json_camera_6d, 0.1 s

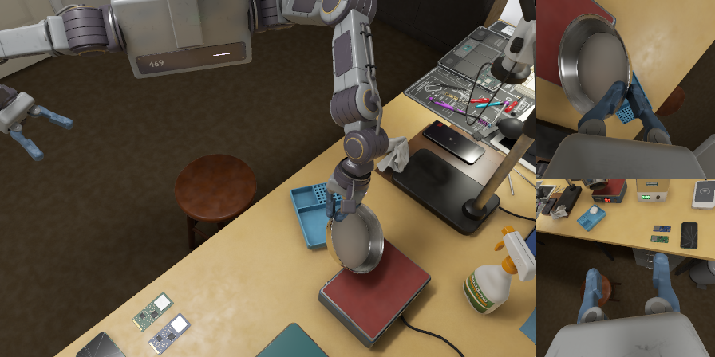R -414 -77 794, 76 59 28, -37 74 -56, 72. L 140 71 852, -19 74 64, -87 -44 24, 3. Base. Camera 1662, 0 -60 -80
{"right": {"position": [-0.414, -0.077, 0.794], "rotation": [0.538, -0.323, -0.778, -0.369, 0.740, -0.562], "gripper": 0.072}, "left": {"position": [0.140, 0.071, 0.852], "rotation": [-0.460, 0.507, -0.729, -0.866, -0.436, 0.243], "gripper": 0.003}, "base": [0.000, 0.000, 0.000]}

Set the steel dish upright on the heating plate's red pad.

{"right": {"position": [-0.414, -0.077, 0.794], "rotation": [0.538, -0.323, -0.778, -0.369, 0.740, -0.562], "gripper": 0.072}, "left": {"position": [0.152, 0.088, 0.856], "rotation": [-0.564, 0.448, -0.693, -0.824, -0.362, 0.437], "gripper": 0.000}, "base": [0.000, 0.000, 0.000]}
